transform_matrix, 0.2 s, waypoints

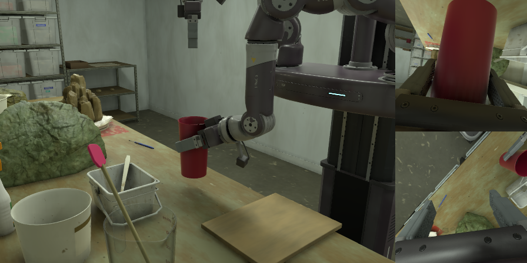R 241 -394 396, 0 0 -100, 57 82 1, 94. L 372 -217 141, 23 -88 -42, 97 25 1, 86. Camera 910 543 455, -57 -77 -29, -81 59 0
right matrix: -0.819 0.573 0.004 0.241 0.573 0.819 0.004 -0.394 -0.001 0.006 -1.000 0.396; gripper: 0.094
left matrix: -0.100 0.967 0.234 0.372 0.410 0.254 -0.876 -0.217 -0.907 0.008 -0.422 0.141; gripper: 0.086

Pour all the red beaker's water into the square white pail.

right matrix: -0.819 0.573 0.005 0.241 0.573 0.819 0.004 -0.394 -0.002 0.006 -1.000 0.396
left matrix: -0.141 0.960 0.243 0.378 0.380 0.279 -0.882 -0.220 -0.914 -0.032 -0.404 0.143; gripper: 0.080
